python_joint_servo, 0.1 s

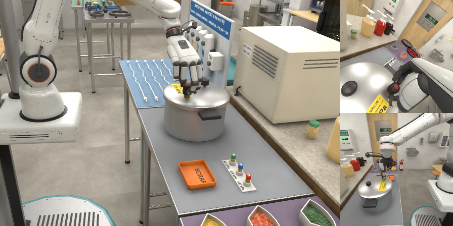R joints -14 12 107 -62 74 85, 607 4 224, 3 1 -100, 32 -95 0, 46, tips 21 32 176, 34 100 178, 9 100 178, -14 57 93, -31 56 84. Torso joints 521. Base. Camera 333 -1186 735, 15 87 -46, 99 -15 5
arm.servo_j([-0.244, 0.210, 1.864, -1.090, 1.295, 1.487])
arm.gripper.move(0.046)
arm.move_thumb(0.021, 0.032, 0.176)
arm.move_index(0.034, 0.100, 0.178)
arm.move_middle(0.009, 0.100, 0.178)
arm.move_ring(-0.014, 0.057, 0.093)
arm.move_little(-0.031, 0.056, 0.084)
torso.move(0.521)
base.move(0.000, 0.000, 0.000)

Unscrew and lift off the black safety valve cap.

arm.servo_j([-0.250, 0.366, 1.652, -1.109, 1.661, 1.608])
arm.gripper.move(0.047)
arm.move_thumb(0.022, 0.033, 0.176)
arm.move_index(0.034, 0.101, 0.178)
arm.move_little(-0.030, 0.056, 0.084)
